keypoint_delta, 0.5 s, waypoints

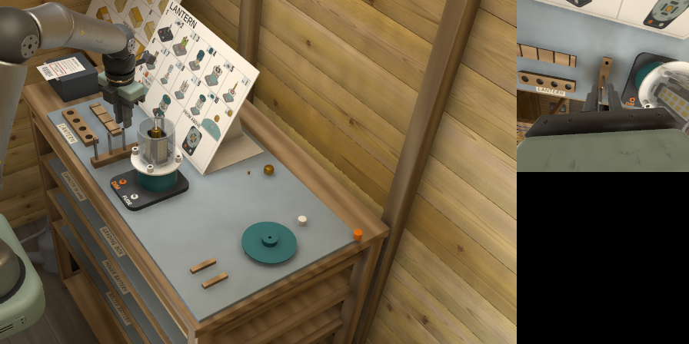R -253 979 1271, 0 100 0, 79 0 -61, 16. Camera 1100, 5 66 75, 100 -8 0

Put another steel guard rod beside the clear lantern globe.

R501500500491500478506500522
